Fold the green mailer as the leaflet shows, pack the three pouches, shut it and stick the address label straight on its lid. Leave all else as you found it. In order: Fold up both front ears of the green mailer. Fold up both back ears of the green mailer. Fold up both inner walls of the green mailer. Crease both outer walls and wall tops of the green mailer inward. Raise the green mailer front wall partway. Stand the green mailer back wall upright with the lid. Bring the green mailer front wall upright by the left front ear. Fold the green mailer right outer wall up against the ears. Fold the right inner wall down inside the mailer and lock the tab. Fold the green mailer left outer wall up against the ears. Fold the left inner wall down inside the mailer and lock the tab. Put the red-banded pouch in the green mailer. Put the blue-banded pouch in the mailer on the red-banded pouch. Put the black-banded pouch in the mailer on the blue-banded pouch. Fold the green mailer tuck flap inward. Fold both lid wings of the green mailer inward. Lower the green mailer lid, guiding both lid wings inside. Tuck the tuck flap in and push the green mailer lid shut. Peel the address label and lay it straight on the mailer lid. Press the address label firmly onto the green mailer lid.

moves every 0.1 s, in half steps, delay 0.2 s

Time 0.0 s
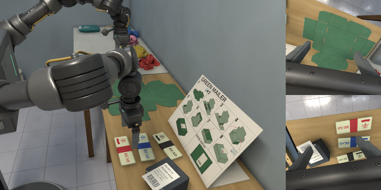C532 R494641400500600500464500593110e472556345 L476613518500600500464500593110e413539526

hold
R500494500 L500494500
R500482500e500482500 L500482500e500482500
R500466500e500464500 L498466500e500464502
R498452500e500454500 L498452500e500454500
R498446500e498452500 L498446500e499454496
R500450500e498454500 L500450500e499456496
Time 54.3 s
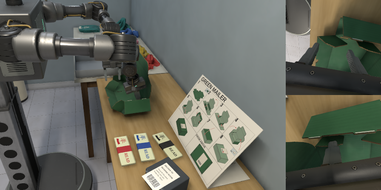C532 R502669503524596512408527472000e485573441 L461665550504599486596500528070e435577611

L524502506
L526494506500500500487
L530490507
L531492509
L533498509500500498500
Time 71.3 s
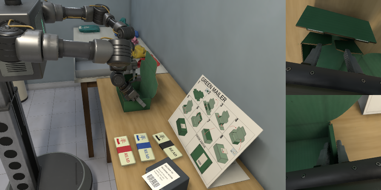C532 R510677504567574501527477406018e480585460 L486668555508599488596495526057e440578603

R518536500
R518538500
hold
hold
hold
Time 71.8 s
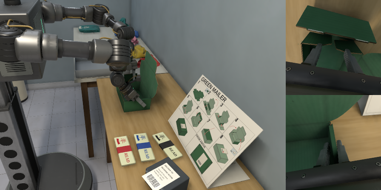C532 R510677504568573501527476407019e480585460 L486668556509599488596495527056e440579603

R516540499
R516542499503502486500
R516544499
hold
hold
hold
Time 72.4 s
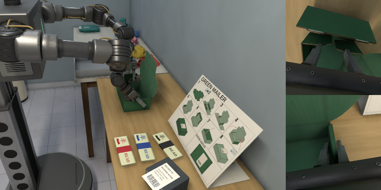C532 R510677504568574501526477406018e480585459 L486668556509599488596495527056e440579603

hold
hold
hold
R512530501507502493510
R504518500512504499500
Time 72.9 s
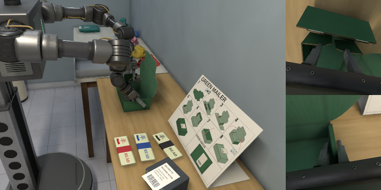C532 R510677504568574501526478406018e480585459 L486668556508599488596495527056e440579603

R492508499521502510500 L500522502
R482500498529502517500
R484496497521502510500 L500522502
hold
hold
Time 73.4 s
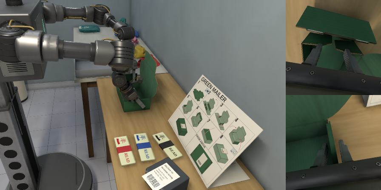C532 R507677504558581512525496403028e484583447 L486668556508599487596496526055e440578604

hold
hold
hold
hold
R502506502 L498522504
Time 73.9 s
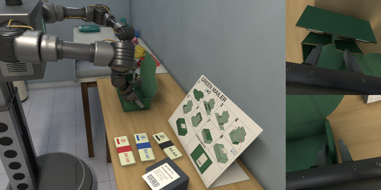C532 R507676504559580513525497403028e484583447 L486668555508599487596496526055e440578603

hold
hold
hold
R502502502504500504472
R500500504505500507500
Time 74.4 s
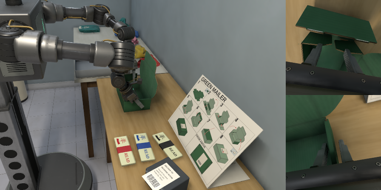C532 R507677504559580513525497403028e484583447 L486668555508599487596496526055e440578604

hold
hold
hold
hold
R504506502
R504508502
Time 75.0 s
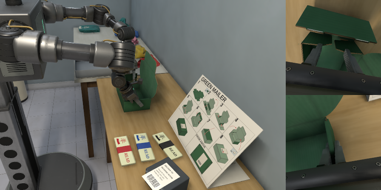C532 R506676504557581515526501403009e484582445 L486668555508599487596496526055e440578604

hold
hold
L498504502505502492500
L498486502510508483504
L498464502515520473500
R502508500 L502448504519534468509
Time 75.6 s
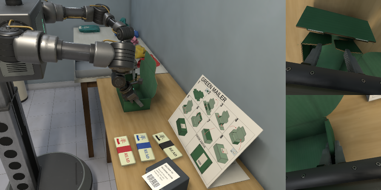C532 R506676504557581515526500403009e484582445 L486666556514599490597489523057e439577605

L505454511523550472500
L506470517524560480507
L510484519521564486500e491470515
L510490521521564488507e486474519
L510492523523564488500
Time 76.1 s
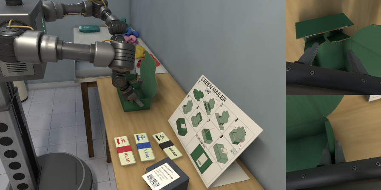C532 R506676504557581515525501403009e484582445 L487656559533594497591467474073e436568610

L508494523523566490507
L510496521521564490500
L510500521523564490506
L508506521523564490500
L508516519521560492500
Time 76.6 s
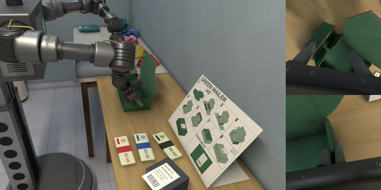C532 R507676504557581515525501403009e484582445 L489655565541591495555471421093e432565616

L505538514514542495500e495518510
L503558506506524497500e502532504
L502568500502510498500
L500570500500502500503
L500558500
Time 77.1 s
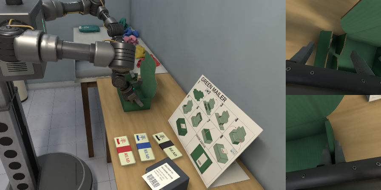C532 R507676504557581515525501403009e484582445 L490666568542590491524479405093e430571618

L500544502
L500526500
hold
hold
L502500500
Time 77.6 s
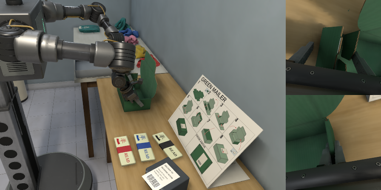C532 R507676504557581515525501403009e484582445 L490676568542590491524479405096e430578617

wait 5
L500500498
hold
hold
hold
L511494491
L520486480502500498500
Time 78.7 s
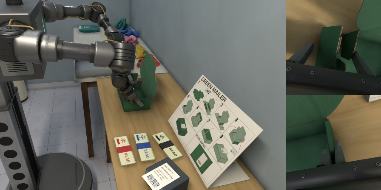C532 R507676504558580515525501403009e484582445 L490675567542590491524479405096e431578617

L519472472500500498500
L513462469494500499500
L511458465486500497500
L510462461478500494495
L512474455469500489500e480512524
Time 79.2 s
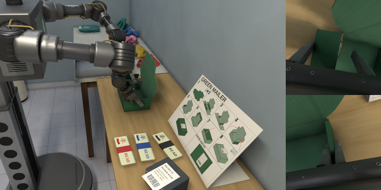C532 R507676504558580515525501403009e484582445 L494667560544589487524474406096e433575614

L512490455467498485475
L506502476479498488500
L500512502498498496469
L497520514514498499500
L497526510528500503484
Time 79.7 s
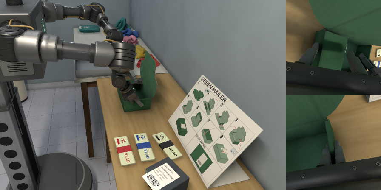C532 R507676504558580515525500403009e484582445 L495665554552581472522456413058e428579619

L495536506545500510500
L494542499555500517500
L488546497544502524500
L482548496527502531494
L478548502513500529500
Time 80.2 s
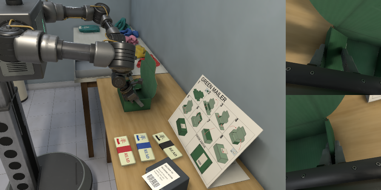C532 R507676504558580515525501403009e484582445 L493674554542591503524492403042e442577600

L482540500504500522500e513514465
L490524503501500514500
L496508504
L498502502
hold
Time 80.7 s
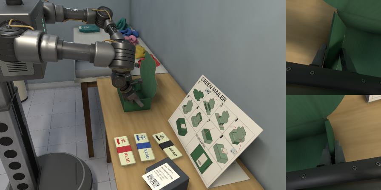C532 R507676504558580515525500403009e484582445 L490682554526596508524501403036e445580592

L502500504502500500482
L499500508
L499500514502498500464
L496500518
L497500514
L500500504
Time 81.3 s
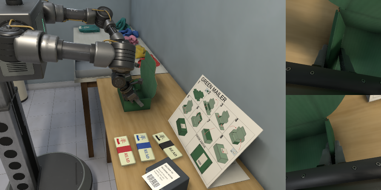C532 R507676504557580516525501403009e484582445 L489682557526596509525502403016e444580594

R498508498
hold
L500500504
hold
hold
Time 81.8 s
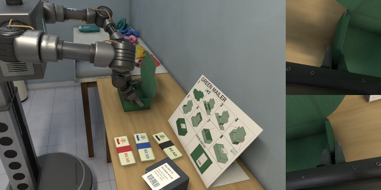C532 R507676504557580516525501403009e484582445 L489681557526596509525502403008e444580594

L502500502502500500510
L502502500502500500507
L502500500
L502498500502500498500
L510490503501500486500
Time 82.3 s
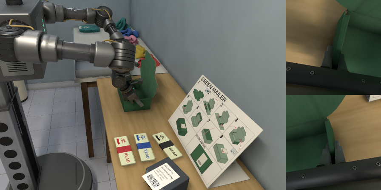C532 R507676504557580516525501403009e484582445 L489682557526596509525502403015e444580594

L520484506502500474500
L523480508513502471500
L523482510525502472500
L523488510530502475500
R500508498498498502500 L519494508530502479500
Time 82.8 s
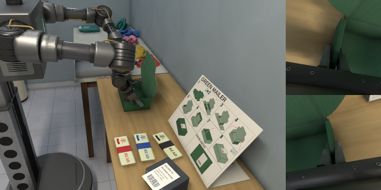C532 R507676505557581515524501403009e484582445 L493678559543589515524504403016e445579593

R498508498 L515496507526502482500
L511498507519502486500
L512500505513502487500
L512504505509500485496
L512510505507500487500e498528496
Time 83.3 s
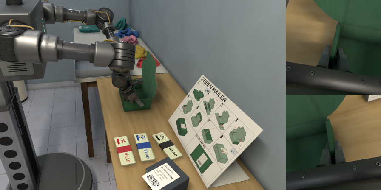C532 R507676504557581514523500403009e484583446 L496676560556577530523520405018e447581585

L510516505507498489500e496538498
L511522507507500489500
R498508498 L514528505505500486500
L513534507
L513540507
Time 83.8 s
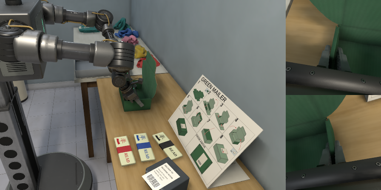C532 R507676504558581513522500403009e484583447 L496676560560574531522522405018e447584586

hold
L513538507505500488504
hold
hold
hold
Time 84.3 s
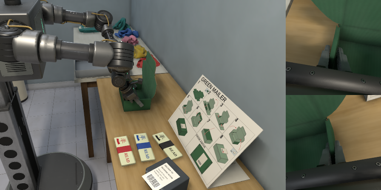C532 R506676504558581513522500402009e484583447 L497677560560573531523521405019e447585585

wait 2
L513540507
L513542507503500490500
R500508502
L513542509505500490500
L513542509507500491506
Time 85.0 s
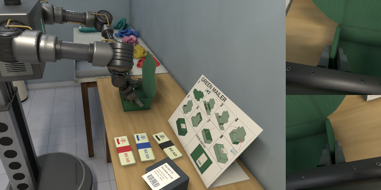C532 R506676504558581513522500402009e484583447 L497677560561573530524520405018e446585586

hold
hold
L513542507505500490500
hold
hold
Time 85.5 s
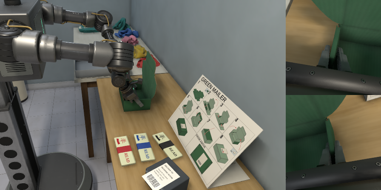C532 R506676504558581513522500402009e484583447 L497677560561573531523521405018e447585586

hold
hold
hold
L517526508497504494510
L522512506488508499506
